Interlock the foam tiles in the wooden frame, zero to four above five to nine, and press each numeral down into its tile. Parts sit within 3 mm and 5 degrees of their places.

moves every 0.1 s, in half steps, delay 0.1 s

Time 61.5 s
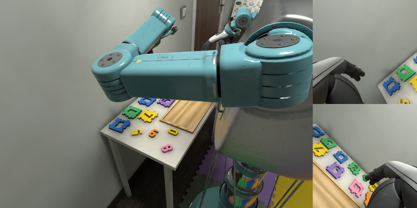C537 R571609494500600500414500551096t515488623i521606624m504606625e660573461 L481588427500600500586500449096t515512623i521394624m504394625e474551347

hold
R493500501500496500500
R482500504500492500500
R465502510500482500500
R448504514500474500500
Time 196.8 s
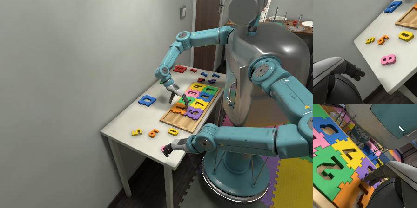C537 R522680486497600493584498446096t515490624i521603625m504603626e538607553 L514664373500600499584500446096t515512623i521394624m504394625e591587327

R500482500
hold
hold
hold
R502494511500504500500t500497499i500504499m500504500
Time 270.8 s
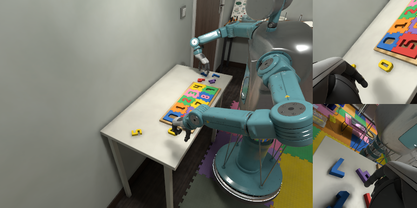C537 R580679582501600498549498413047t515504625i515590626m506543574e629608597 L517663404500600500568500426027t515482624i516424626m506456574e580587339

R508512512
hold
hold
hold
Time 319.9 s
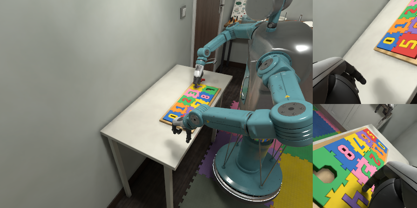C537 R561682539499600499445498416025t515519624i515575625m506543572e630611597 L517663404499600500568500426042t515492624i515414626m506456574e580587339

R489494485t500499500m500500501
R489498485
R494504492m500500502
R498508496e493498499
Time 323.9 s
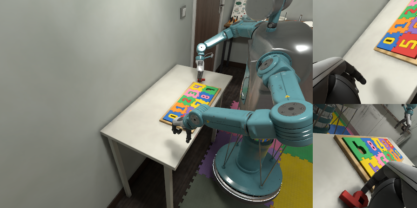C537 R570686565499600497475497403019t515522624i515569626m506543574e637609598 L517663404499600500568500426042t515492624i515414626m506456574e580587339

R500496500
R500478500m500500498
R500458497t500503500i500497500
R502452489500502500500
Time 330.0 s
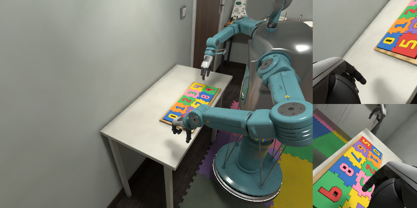C537 R572664540501600499436500423026t515518625i515576625m506543574e642603600 L517663404499600500568500426042t515492624i515414626m506456574e580587339

R494498612500536500500
R502500609501542501500
R510500603503546500500
R520500595501548499500
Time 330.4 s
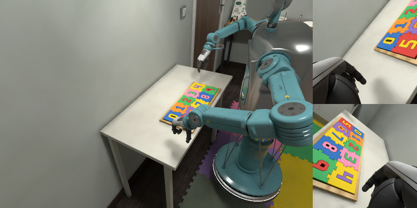C537 R572663564500600499417500444026t515518625i515576625m506543574e655597600 L517663404499600500568500426042t515492624i515414626m506456574e580587339

R525500586500548500500
R527500572501544501500
R526500552503536500500
R517500532501524499500
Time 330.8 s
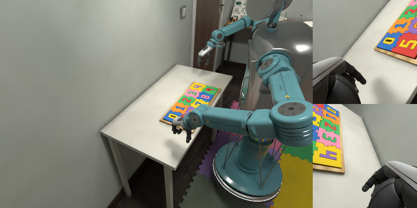C537 R578663582500600500403500477026t515518625i515576625m506543574e668591597 L517663404499600500568500426042t515492624i515414626m506456574e580587339

R511502518500514500500
R505502510
R501500501500502500500
R500500500
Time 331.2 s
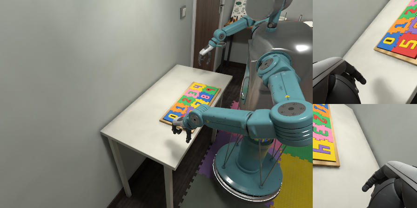C537 R579664584500600500401500484026t515518625i515576625m506543574e669590596 L517663404499600500568500426042t515492624i515414626m506456574e580587339

hold
L500500503t500498500i500501500
L499500510t500492500i500506500
L500500521500496500500t500489500i500510500
L498500541500492500500i500510500
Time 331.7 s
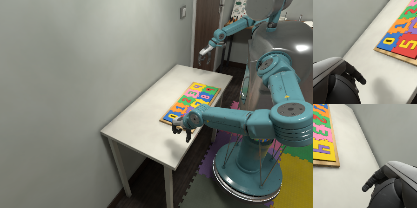C537 R579664584500600500401500484026t515518625i515576625m506543574e669590596 L517663405499600500568500426039t515490624i515416626m506456574e580588340

L496500561500490500500i501505499
L495500584500486500500t500502500i500503500
L494502599500482500500t500501500i500503500
L492514605500480500500t501492499i501511499m500500498e427580552
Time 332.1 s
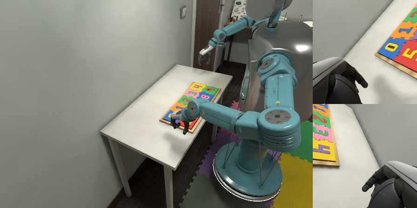C537 R579664584500600500401500484026t515518625i515576625m506543574e669590596 L516664420500600500574500433027t515483624i515425625m506456574e569601345

L493528604500482500500t500498500i500500499m500500501e427584567
L494546591500484500500t500499500i500498500m500500501
L497558572500488500500m500500501
L497552548501492501500
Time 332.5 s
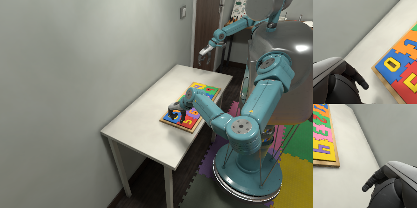C537 R579664584500600500401500484026t515518625i515576625m506543574e669590596 L515669439500600499582499442022t515480624i516428625m506457574e558615356

L499540528
L501522511499498501500
hold
L501500501
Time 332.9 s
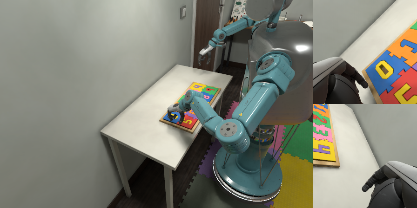C537 R579664584500600500401500484026t515518625i515576625m506543574e669590596 L514678446500600499584500446024t515481624i516426626m506457574e555623363

hold
L500500500
L500506500503500500500
L499514501
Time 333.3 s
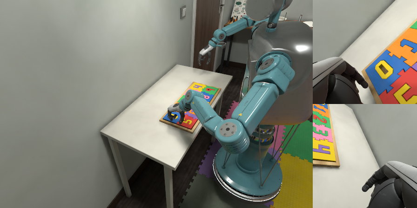C537 R579664584500600500401500484026t515518625i515576625m506543574e669590596 L514678446500600499584500446024t515481624i516426626m506457574e555623363

L499518501
L501518501500502500500
L500514500
L500510500
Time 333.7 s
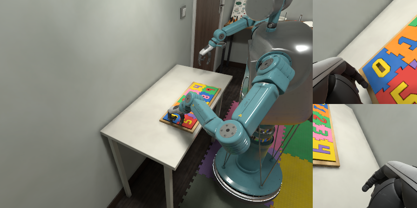C537 R579664584500600500401500484026t515518625i515576625m506543574e669590596 L515682447500600500584500445024t515481624i516426626m506457574e556624363

L503504503
L503500505
L505500507
L503500505
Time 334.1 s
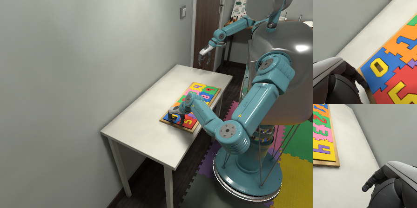C537 R579664584500600500401500484026t515518625i515576625m506543574e669590596 L515683447500600500584500445024t515481624i516426626m506457574e556625363

hold
hold
L501500501
Li499499500
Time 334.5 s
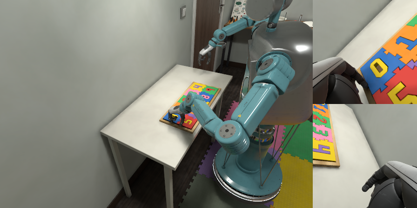C537 R579664584500600500401500484026t515518625i515576625m506543574e669590596 L515683448500600500584500445024t515481624i515426626m506457574e556626364

hold
hold
L499492499
L496484496t501500500
L495472493
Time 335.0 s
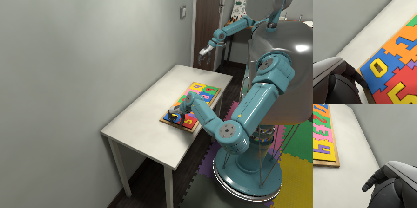C537 R579664584500600500401500484026t515518625i515576625m506543574e669590596 L515682448500600500584500445025t515481624i515425625m506457574e556625364

L495466493
L497476495
hold
hold
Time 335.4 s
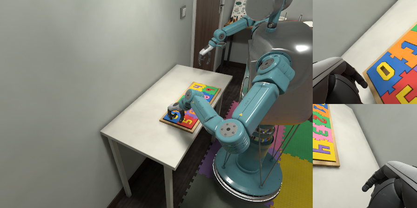C537 R579664584500600500401500484026t515518625i515576625m506543574e669590596 L515676447500600500584500445025t515481624i515425626m506457574e555623362

hold
L500476492
L500452479500504500500
L503446457500508500500
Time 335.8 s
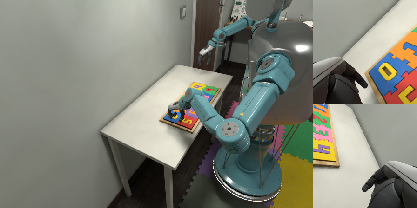C537 R579664584500600500401500484026t515518625i515576625m506543574e669590596 L514671444500600500583500444025t515481624i515425626m506457574e556619360

L505454437500510500500
L505468416499514499500
L506480401499518499500
L507492393500518500500
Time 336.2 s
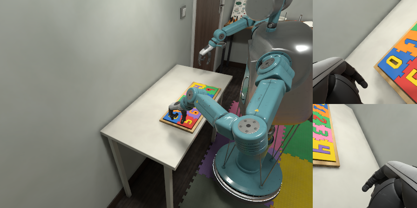C537 R579664584500600500401500484026t515518625i515576625m506543574e669590596 L515664430500600500578500437025t516481624i515425626m506457574e562609351

L508498395500516500500
L506500409500514500500
L503500428500512500500
L501500450499508499500
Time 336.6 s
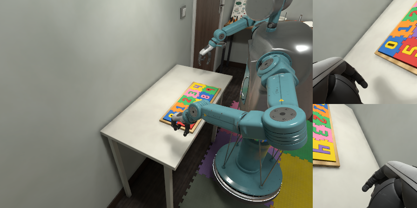C537 R579664584500600500401500484026t515518625i515576625m506543574e669590596 L517663410499600500570501429025t516481624i515425626m506457574e577592341

L501500469499506499500
hold
hold
L500500500
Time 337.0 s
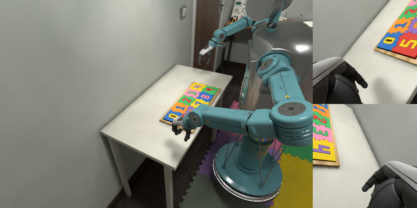C537 R579664584500600500401500484026t515518625i515576625m506543574e669590596 L517663404500600500567500426025t516481624i515425626m506457574e580587339

hold
hold
hold
hold
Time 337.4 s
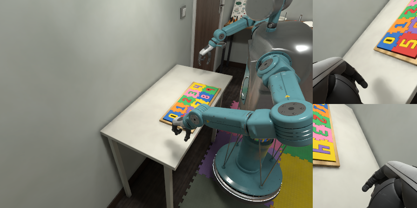C537 R579664584500600500401500484026t515518625i515576625m506543574e669590596 L517663404500600499568500426025t516481624i515425626m506457574e580587339

hold
hold
hold
hold
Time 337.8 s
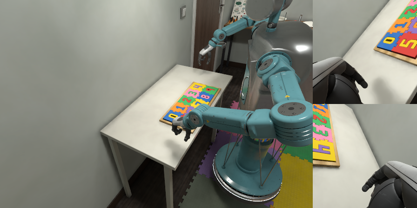C537 R579664584500600500401500484026t515518625i515576625m506543574e669590596 L517663404500600499568500426025t516481624i515425626m506457574e580587339

done
